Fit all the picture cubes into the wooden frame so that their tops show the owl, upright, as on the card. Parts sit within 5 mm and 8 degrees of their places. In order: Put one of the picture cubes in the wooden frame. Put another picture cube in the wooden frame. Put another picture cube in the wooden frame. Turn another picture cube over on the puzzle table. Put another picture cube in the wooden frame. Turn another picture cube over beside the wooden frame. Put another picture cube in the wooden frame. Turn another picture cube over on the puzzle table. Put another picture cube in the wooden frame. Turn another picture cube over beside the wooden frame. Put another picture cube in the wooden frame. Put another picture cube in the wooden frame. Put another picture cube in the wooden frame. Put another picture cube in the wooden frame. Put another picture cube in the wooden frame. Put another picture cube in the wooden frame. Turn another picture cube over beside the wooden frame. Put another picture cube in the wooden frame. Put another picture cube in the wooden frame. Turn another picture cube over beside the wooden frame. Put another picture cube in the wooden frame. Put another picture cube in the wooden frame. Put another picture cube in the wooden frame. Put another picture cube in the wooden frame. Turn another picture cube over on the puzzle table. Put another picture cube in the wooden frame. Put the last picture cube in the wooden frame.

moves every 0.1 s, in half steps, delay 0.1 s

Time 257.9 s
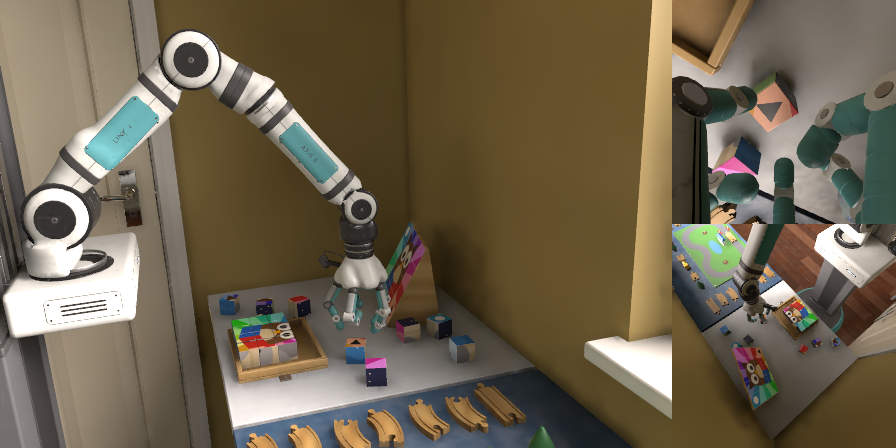C516 R504645549500600500600500492051t500453646i526492608m516522647r484522647l475492608e434509534

R497500499
hold
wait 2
R496508498500502500500
R495518496
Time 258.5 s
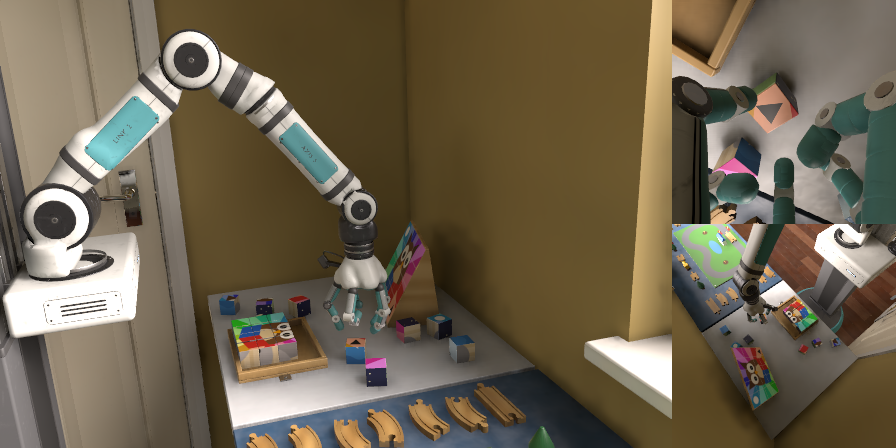C516 R503645549500600500600500492051t500453646i526492608m516522647r484522647l475492608e435509534

R494532494500502500500
R492538496
R493536497
R496524498
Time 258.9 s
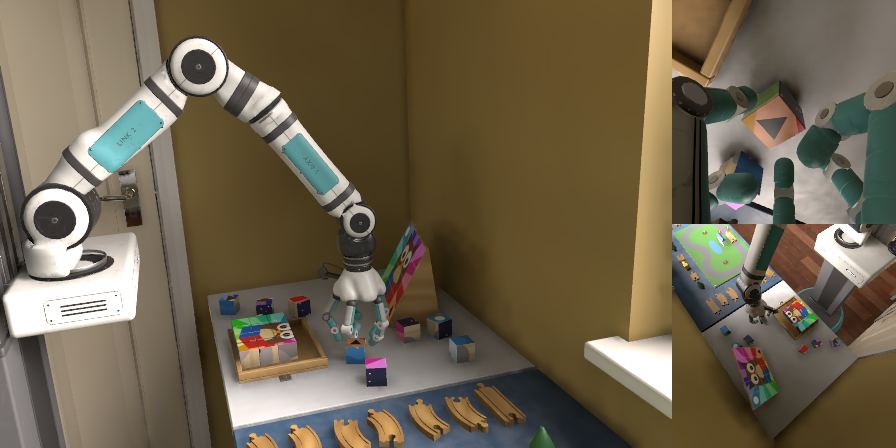C516 R502653548500600500600500491051t500453646i526492608m516522647r484522647l475492608e438512535

R499512498
hold
hold
hold
Rt500513501m497496500r503496500
